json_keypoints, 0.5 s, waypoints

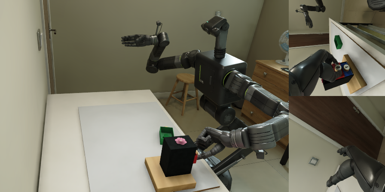R 523 -253 1169, 87 49 -1, 48 -86 -14, 96, tips 15 -12 123, 21 106 124, 4 106 125, -13 107 122, -28 104 102. L 504 552 957, 74 -8 -66, 10 99 -1, 9, tips 16 -31 124, 16 -65 125, 6 -45 63, -10 -43 55, -22 -42 50. Base. Camera 954 1085 1484, -35 -83 -44, -93 34 10
{"right": {"points": [418.8, -312.0, 1169.8, 495.3, -203.1, 1176.7, 551.5, -303.2, 1160.4], "thumb": [14.9, -12.0, 123.1], "index": [21.1, 105.6, 124.2], "middle": [3.9, 106.3, 125.3], "ring": [-12.6, 106.7, 121.6], "little": [-28.2, 104.4, 102.2]}, "left": {"points": [415.0, 562.1, 1036.6, 505.9, 566.8, 957.0, 502.8, 537.8, 957.2], "thumb": [15.5, -31.0, 124.0], "index": [15.7, -65.0, 125.3], "middle": [6.4, -45.4, 62.6], "ring": [-10.4, -43.4, 55.3], "little": [-22.2, -41.8, 50.4]}, "base": [0.0, 0.0, 0.000]}

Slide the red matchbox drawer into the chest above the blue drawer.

{"right": {"points": [417.9, -311.9, 1170.1, 494.3, -202.9, 1177.2, 550.6, -303.0, 1160.9]}, "left": {"points": [429.9, 560.7, 1036.5, 520.5, 561.1, 957.2, 518.5, 541.2, 957.2], "thumb": [16.2, -43.4, 120.2], "index": [17.5, -51.4, 121.4], "middle": [6.4, -44.6, 63.3], "ring": [-10.6, -43.7, 55.2], "little": [-21.4, -40.9, 51.0]}, "base": [0.0, 0.4, 0.000]}
